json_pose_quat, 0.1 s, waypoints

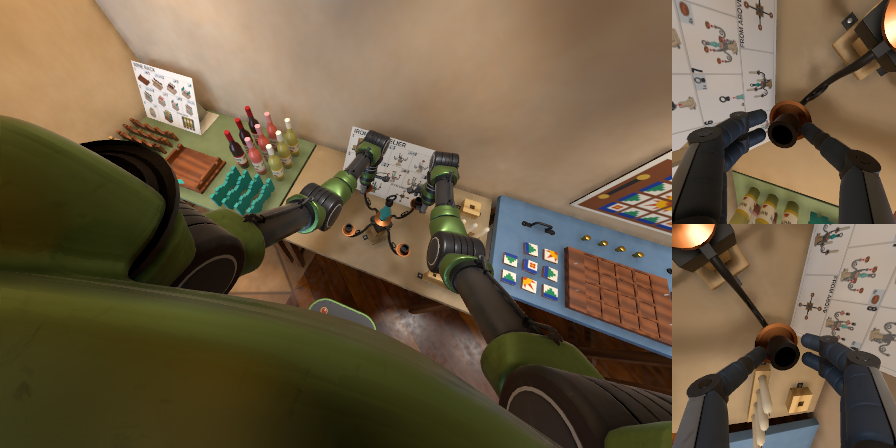R 673 -114 1011, 28 10 -95, 91 30 30, 37, tips 0 -28 145, 12 27 147, -12 27 147. L 671 114 1011, 30 -1 -95, -95 5 -30, 38, tips 0 28 146, 12 -27 147, -12 -27 146. Base. Camera 92 23 1827, 39 16 -91, 38 -92 0
{"right": {"position": [0.673, -0.114, 1.011], "rotation": [0.088, 0.578, 0.802, 0.124], "gripper": 0.037, "thumb": [0.000, -0.028, 0.145], "index": [0.012, 0.027, 0.147], "middle": [-0.012, 0.027, 0.147]}, "left": {"position": [0.671, 0.114, 1.011], "rotation": [0.104, -0.681, 0.716, -0.109], "gripper": 0.038, "thumb": [0.000, 0.028, 0.146], "index": [0.012, -0.027, 0.147], "middle": [-0.012, -0.027, 0.146]}, "base": [0.000, 0.000, 0.000]}

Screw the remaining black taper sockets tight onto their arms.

{"right": {"position": [0.673, -0.115, 1.012], "rotation": [0.031, 0.199, 0.969, 0.146], "gripper": 0.038, "thumb": [0.000, -0.029, 0.145], "middle": [-0.012, 0.028, 0.147]}, "left": {"position": [0.670, 0.114, 1.011], "rotation": [0.136, -0.914, 0.378, -0.055]}}
